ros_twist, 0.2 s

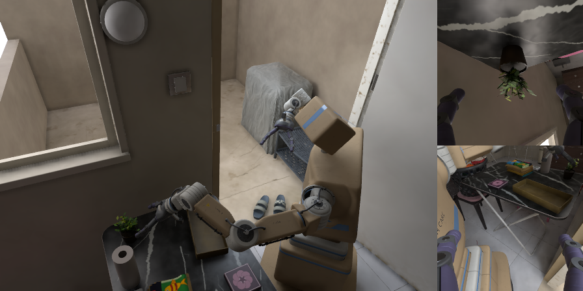R 288 -80 887, 7 88 -47, 99 -13 -10, 126, tips 0 -74 146, 0 74 147. L 670 469 794, 73 17 -66, -23 97 0, 123, tips 0 70 146, 0 -70 147. Camera 122 1077 1742, 30 -74 -60, -93 -38 1

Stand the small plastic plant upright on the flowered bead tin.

right_twist: {linear: {x: 0.003, y: 0.001, z: -0.001}, angular: {x: 0.00, y: 0.00, z: 0.00}}
right_gripper: {position: 0.126}
right_thumb: {thumb_x: 0.000, thumb_y: 0.000, thumb_z: 0.000}
right_index: {index_x: 0.000, index_y: 0.000, index_z: 0.000}
left_twist: {linear: {x: 0.127, y: 0.038, z: -0.164}, angular: {x: 0.00, y: 0.00, z: 0.02}}
left_gripper: {position: 0.105}
left_thumb: {thumb_x: 0.000, thumb_y: -0.021, thumb_z: 0.002}
left_index: {index_x: 0.000, index_y: 0.029, index_z: 0.002}
